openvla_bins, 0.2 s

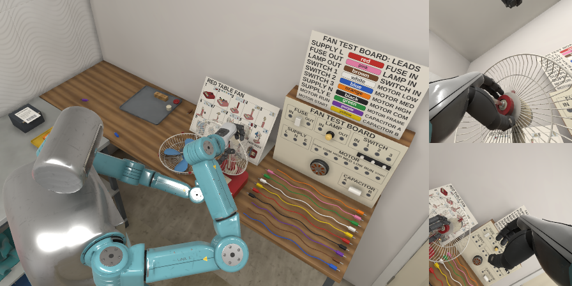R 68 3 1140, 41 39 82, 39 -89 23, 34, tips 15 23 125, 21 71 125, 4 71 126. L 38 14 1415, 63 -55 55, 29 82 49, 54, tips 15 -12 124, 22 -81 125, 4 -81 125. Base. Camera 1281, 2 -70 -71

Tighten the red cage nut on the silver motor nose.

128 128 128 128 128 128 90 128 128 128 128 128 128 128 128 128 128 128 128 128 128 128 138 128 127 128 128 129 128 128 129 128 128 128 128
